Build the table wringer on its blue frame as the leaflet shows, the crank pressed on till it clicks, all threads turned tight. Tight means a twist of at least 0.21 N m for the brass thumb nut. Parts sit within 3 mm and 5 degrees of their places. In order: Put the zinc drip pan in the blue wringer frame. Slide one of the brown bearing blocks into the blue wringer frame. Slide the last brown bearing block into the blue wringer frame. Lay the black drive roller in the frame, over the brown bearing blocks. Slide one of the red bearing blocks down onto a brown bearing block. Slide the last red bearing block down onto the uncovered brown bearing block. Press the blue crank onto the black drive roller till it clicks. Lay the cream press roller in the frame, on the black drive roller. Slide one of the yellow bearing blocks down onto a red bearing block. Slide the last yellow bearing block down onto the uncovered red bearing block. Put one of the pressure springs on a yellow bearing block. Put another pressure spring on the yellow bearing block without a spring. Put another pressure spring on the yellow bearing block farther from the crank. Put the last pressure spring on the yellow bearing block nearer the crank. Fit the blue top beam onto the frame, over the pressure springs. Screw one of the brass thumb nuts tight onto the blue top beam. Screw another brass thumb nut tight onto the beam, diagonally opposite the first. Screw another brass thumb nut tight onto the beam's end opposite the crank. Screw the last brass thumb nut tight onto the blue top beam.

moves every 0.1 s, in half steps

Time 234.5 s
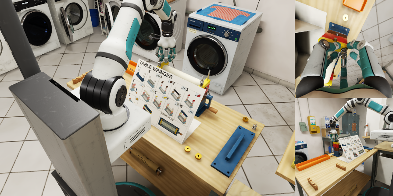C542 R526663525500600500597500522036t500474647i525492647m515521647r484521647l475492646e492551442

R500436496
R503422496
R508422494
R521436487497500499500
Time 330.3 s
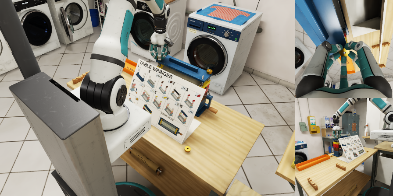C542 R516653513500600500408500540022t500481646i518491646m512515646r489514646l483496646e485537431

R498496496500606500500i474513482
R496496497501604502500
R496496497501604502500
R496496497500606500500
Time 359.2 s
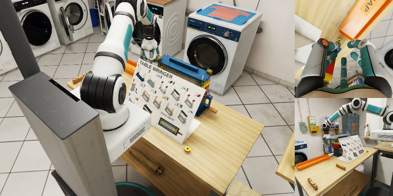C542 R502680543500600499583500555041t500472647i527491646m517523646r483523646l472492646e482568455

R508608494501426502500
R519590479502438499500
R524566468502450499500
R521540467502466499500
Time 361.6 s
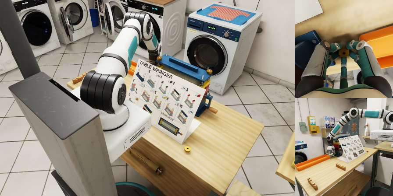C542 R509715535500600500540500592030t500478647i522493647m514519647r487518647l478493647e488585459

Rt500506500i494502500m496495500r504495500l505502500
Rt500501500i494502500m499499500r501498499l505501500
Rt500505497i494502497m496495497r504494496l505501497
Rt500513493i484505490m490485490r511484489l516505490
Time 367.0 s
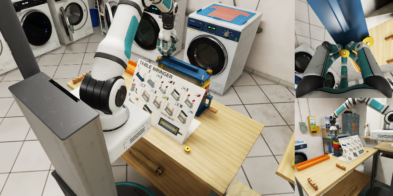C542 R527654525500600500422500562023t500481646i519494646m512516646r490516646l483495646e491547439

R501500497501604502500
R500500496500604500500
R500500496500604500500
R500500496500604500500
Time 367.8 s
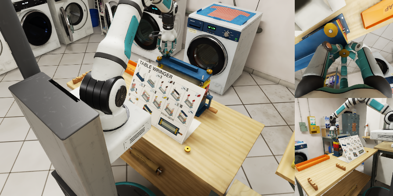C542 R527654525500600500560500580023t500481646i519494646m512516646r490515646l483494646e491547439

R501498497500604500500
R498498496500604500500
R499500498500604500500
R499498498502604499500
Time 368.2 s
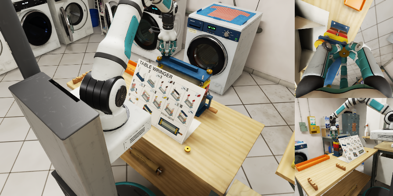C542 R527654525500600500597500524023t500481646i519494646m512516646r489515646l483494646e491547439

R499498498502604499500
R499498498500602500500
R501498497500602500500
R501498497502604499500
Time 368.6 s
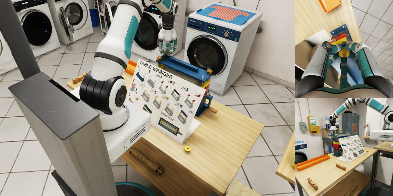C542 R526654525500600500581500441023t500481646i519494646m512516646r489515647l483494646e491547439

R501498497502604499500
R501498497501602502500
R501498497501600502500
R501498497500592500500
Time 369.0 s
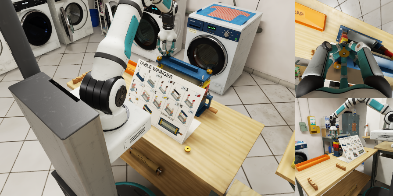C542 R526654525500600500517500401023t500481646i519494646m512516646r489515647l483494646e491547439

R501498497500576500500
R501498497500544500500
hold
R501498497500502500500
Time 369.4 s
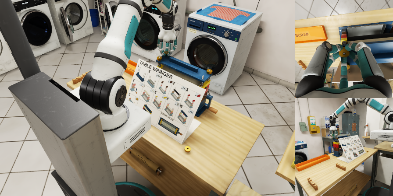C542 R526654525500600500481500402023t500481646i519494646m512516646r489515647l483494646e491547439

hold
Rt501516491i477509485m489480487r511480487l518508488
R501498497500498500500t500506498i492503496m496492497r504493497l507503497
R501498497500496500500t500499500i500499500m501500500r499500500l499500500
R501500497502496499500i500499500
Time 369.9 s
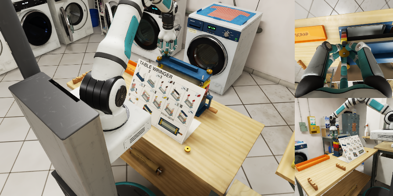C542 R526654525500600500482500402025t500480647i520494647m512517647r489516647l482494646e491547440

R501500497502490499500t500499499i500500499m501500499r500500499
R501500497500466500500i501500499m501500499r500500499l500500499
R501500497500438500500t500497499i503499499m502501499r499502499l498500499
R500498496500416500500t500494500i506497500m504504500r496506500l494499500
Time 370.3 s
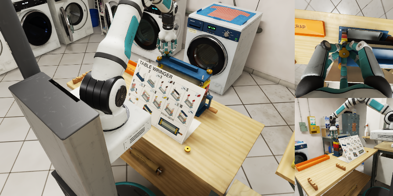C542 R526654525500600500507500400029t500478646i521494646m514519646r487518647l480493646e491547440

R500496496500404500500r496506499l493499500
R500496496500400500500i503499501m502503501r497504500
R501496497500398500500m500501500r499501500
R501496497500398500500l500500501
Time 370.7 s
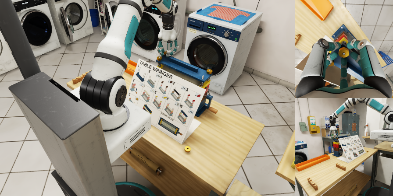C542 R527654525500600500573500431039t500473646i526492646m517522647r484523646l474492646e491547439

R500498496500398500500
R500498496500398500500
R501496497500398500500
R501496497500398500500
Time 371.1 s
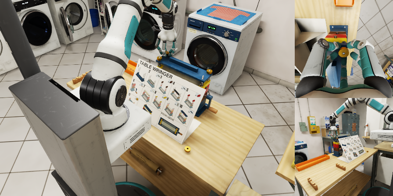C542 R527654525500600500600500501039t500473646i526492647m516522646r484523646l474492647e491547439

R500498496500398500500
R498498496500398500500
R499496498500398500500
R501496497500398500500
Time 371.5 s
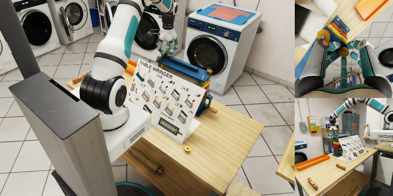C542 R526654525500600500577500564039t500473646i526492647m516522646r484523646l475492647e491547439

R501498497500398500500
R500498496500398500500
R500498496500398500500
R501496497500398500500
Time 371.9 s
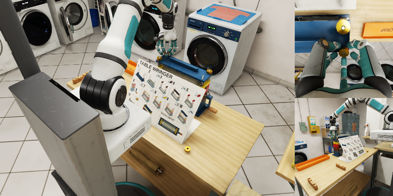C542 R527653525500600500501500600039t500473646i526492647m516522646r484523646l475492647e491547439

R501496497500398500500
R500498496500398500500
R500498496500398500500
R499496498500398500500
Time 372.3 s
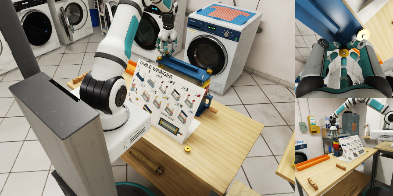C542 R527653525500600500431500573039t500473646i526492647m516522646r484523646l475492647e491547439

R499496498500398500500
R501498497500398500500
R500498496502398499500
R500496496502398499500
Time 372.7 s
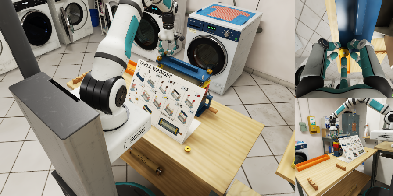C542 R527653525500600500400500504039t500473646i526492647m516522646r484523646l475492647e491547439

R500496496500398500500
R501498497500398500500
R501498497500404500500
R501496497500414500500
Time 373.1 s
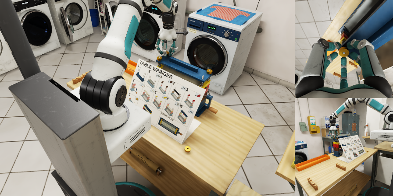C542 R527653525500600500419500441039t500473646i526492647m516522646r484523646l475492647e491547439

R498496496500436500500
R498498496502470499500
R501498497502492499500
hold
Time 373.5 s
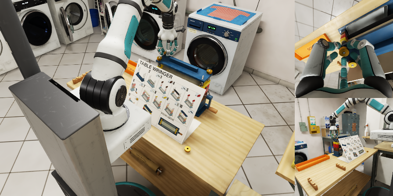C542 R526653525500600500446500416039t500473646i526492647m516522646r484523646l475492647e491547439

hold
R500498496500504500500t500502500i497501500m498498500r502498500l503501500
Rt500504500i495501500m497496500r503496500l505501500
R499498498500504500500t500504500l505502500
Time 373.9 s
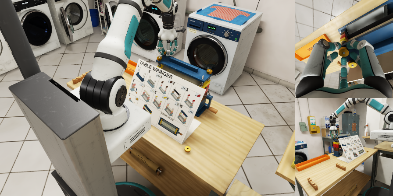C542 R527653525500600500445500416037t500474646i525492647m515521646r484522646l476492647e491547439

R499498498500508500500t500504500i495502500m497496500r503496500l505502500
R500498496500526500500t500504500i495502500m497496500r503496500l505502500
R500496496500548500500t500504500i497501500m497496500r503496500l506502500
R501498497500576500500t500504500i500500499m500500499r503496500l501500499
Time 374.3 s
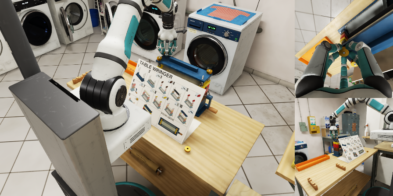C542 R527653525500600500430500429026t500479647i520493648m513517647r488517647l479494648e491547439

R501498497500596500500t500503498i493503496m496495497r503495497l508502496
R500498496500602500500t500510494i481506490m488486490r509486490l519505489
R500498496502604499500t500518489i472509482m482478482r515478482l529508481
R501498497502606499500t500520488i471510480m481476480r517476480l531509478
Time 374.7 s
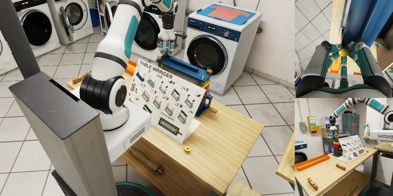C542 R527653525500600500400500496023t500481646i518494646m512515646r489515646l481495647e491547439

R501496497500606500500t500519489r516477482l531508479
R501496497501606502500m481478482
R501496497501606502500
R501496497500604500500i471508481
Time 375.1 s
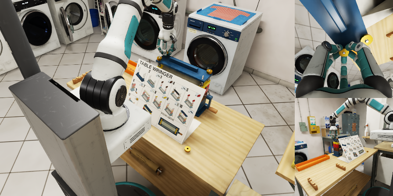C542 R527653525500600500427500569022t500481645i518495646m513515646r489515646l481495647e491547439

R501496497500604500500
R499496498500606500500
R501496497500606500500
R501496497502606499500
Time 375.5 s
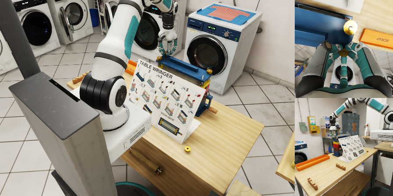C542 R527653525500600500498500600022t500481646i518494646m512515646r489515646l481495647e491547439

R501496497502606499500
R501496497500604500500
R501496497500604500500
R501496497502606499500
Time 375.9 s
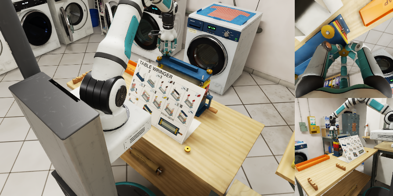C542 R527653525500600499569500572022t500481646i518494646m512515646r489515646l481494647e491547439

R501496497502606499500m480479482r517478482
R501496497501606502500
R501496497500604500500
R501496497500604500500
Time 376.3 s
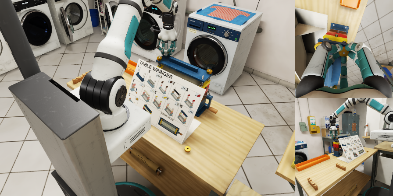C542 R527653525500600500600500501022t500481646i518494646m512515646r489515646l481494647e491547439

R501496497502606499500
R501496497502606499500
R501496497500604500500
R501496497500606500500
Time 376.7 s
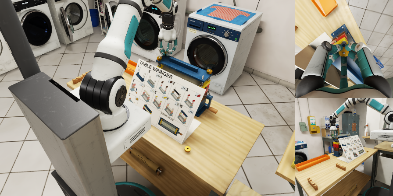C542 R527653525500600500578500437022t500481646i518494646m512515646r489515646l481494647e491547439

R501496497500606500500
R501496497500604500500i472507481m480479481l530509479
R501496497500596500500
R501496497502582499500
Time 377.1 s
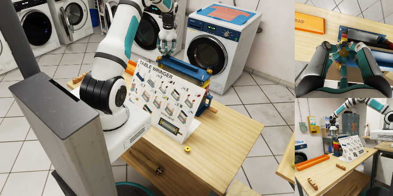C542 R527653525500600500510500401022t500481646i518494646m512515646r489515646l481495647e492547439

R501496497502554499500
R501496497500522500500
hold
hold
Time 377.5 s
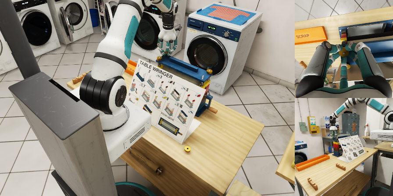C542 R527653525500600500478500403022t500481645i518494646m512515646r489515646l481495647e491547439

R501496497500498500500t500512493i480504489m486486489r512485489l521506488
R501496497500496500500t500503499i495501498m496496498r503496498l505501498
R501496497500494500500t500499500i501500500m500501500r500501500l499500500
R501498497500488500500
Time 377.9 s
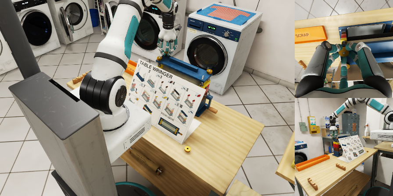C542 R527653525500600500481500402026t500480646i520494647m513517647r487517647l479494648e492547439

R498498496500466500500t500499499m501500499r500500499l500500499
R498498496500438500500i500499499m501500499r500500499l500500499
R500498496502416499500t500496499i503498499m502502499r499502499l497499499
R501498497502404499500t500493501i506496500m504505500r497506500l493497500
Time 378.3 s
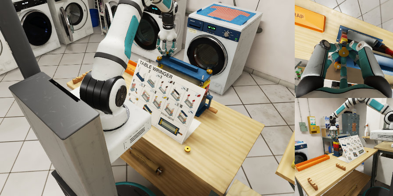C542 R527653525500600500530500405030t500477645i522493646m514518646r486518646l478494647e491547439

R500498496500398500500i506497500m503505501r497506500l495498500
R500498496500398500500t500497501l497498500
R501498497500398500500i501500500r499501500
R501498497500398500500
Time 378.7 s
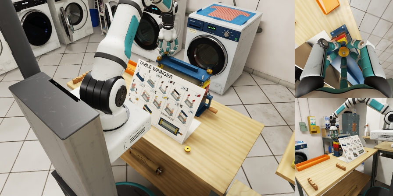C542 R527653525500600500588500453040t500472646i526491646m516522647r483523646l474492647e491547439

R498498496500396500500
R498498496500396500500
R500496496500398500500
R501498497500398500500
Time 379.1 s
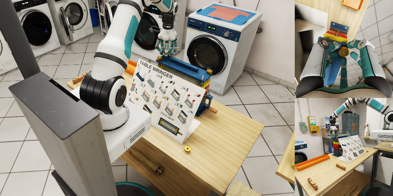C542 R526653525500600500598500519039t500472646i526492646m516522647r484523646l473491647e491547439

R501498497500398500500
R501498497500398500500
R500498496500398500500
R500498496500398500500
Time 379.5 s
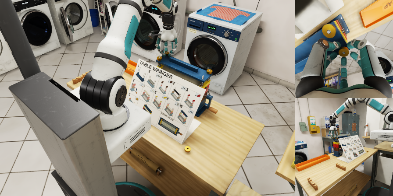C542 R527653525500600500549500587039t500472646i526492646m516522647r484523646l473491647e491547439

R501496497500396500500
R501496497500396500500
R500498496500398500500
R498498496500398500500
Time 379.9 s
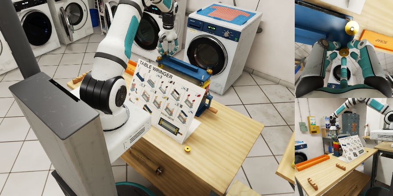C542 R527653525500600500474500596039t500472646i526492646m516522647r484523646l473491647e491547439

R499498498500398500500
R501498497502398499500
R501498497502398499500
R500496496500398500500
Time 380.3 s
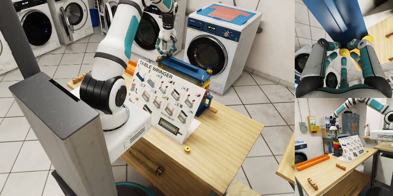C542 R527653525500600500414500551039t500472646i526492646m516522647r484523646l473491647e491547439

R500498496500396500500
R501498497500396500500
R501498497500398500500
R498498496500398500500
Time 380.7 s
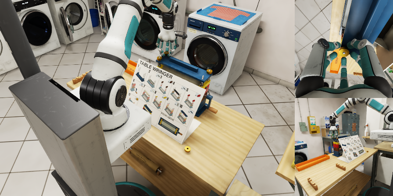C542 R527653525500600500403500476039t500472646i526492646m516522647r484523646l473491647e492547439

R498498496502398499500
R501496497502404499500
R501496497500414500500
R501498497500436500500
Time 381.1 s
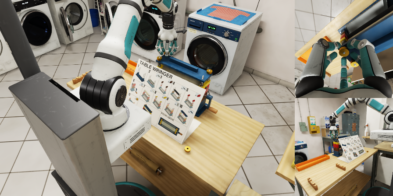C542 R527653525500600500440500420039t500472646i526492646m516522647r484523646l473491647e491547439

R500498496500468500500
hold
hold
hold
R501498497500504500500t500503500i498501500m498497500r501498500l503501500
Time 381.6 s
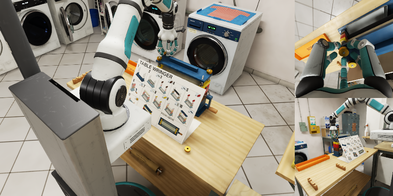C542 R527653525500600500447500415039t500472646i526492646m516522647r484523646l473491647e491547439

Rt500505500i496501500m497496500r502497500l505502500
R499498498500504500500m497496500
R499498498502508499500t500505500i496501500m496495500r503497500l505502500
R500498496502526499500t500504500i496501500m496495500r503497500l505501500
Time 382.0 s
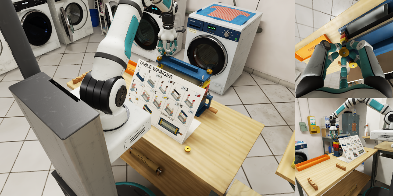C542 R526653525500600500444500417031t500477646i523492646m514519647r485520646l478493647e491547439

R500498496500550500500t500504500i496501500m496495499r502497500l505501499
R501498497500576500500t500501500i496502500m499500499r502496500l503501500
R501498497500594500500t500499500i500501500r502496500l501500499
R501498497501602502500t500504498i495502497m495494496r503496498l506501497
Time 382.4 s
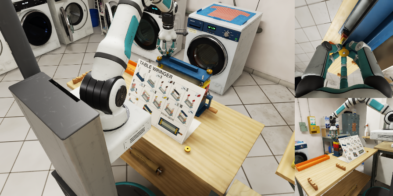C542 R527653525500600500409500458026t500479647i520493647m513517647r488517647l480494647e491547439

R501498497501606502500t500512494i484505491m488484490r509487491l517505490
R500498496500606500500t500520489i474509483m482476482r515479483l527508483
R501498497500604500500t500521487i472510480m481475479r516477481l529508480
R501496497500604500500t500520488i473510481m481476480r516478482l529507481
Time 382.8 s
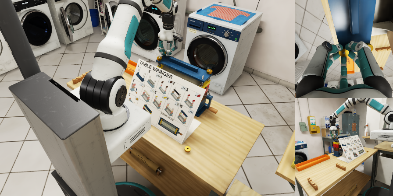C542 R527654525500600500403500525022t500481646i519493646m512515646r489516646l481496646e491547439

R501496497500606500500
R499496498500606500500i473509482
R499496498500606500500m480476480l528506481
R501496497502606499500
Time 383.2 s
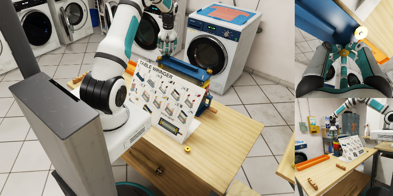C542 R527654525500600500459500591022t500481646i519494646m512515646r489515645l482496646e491547439

R501496497502606499500
R501496497500604500500
R501496497500604500500
R501496497500606500500r516479483l529506481
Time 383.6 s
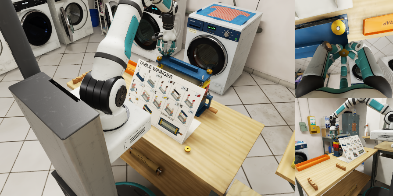C542 R527654525500600500527500596022t500481646i519494646m512515646r489515645l482496646e491547439

R501496497502606499500
R501496497502606499500
R501496497500606500500
R501496497501606502500
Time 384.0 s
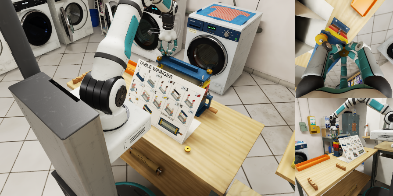C542 R527654525500600500592500539022t500481646i519494646m512515646r489515645l481495646e491547439

R501496497502604499500
R501496497502604499500
R501496497500606500500
R501496497500606500500
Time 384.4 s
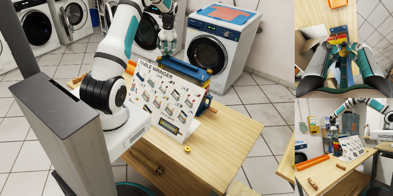C542 R527654525500600500596500472022t500481646i519494646m512515646r488515645l481495646e491547439

R501496497500606500500m480477480r516480484l529505481
R501496497500606500500
R501496497500604500500
R501496497502604499500
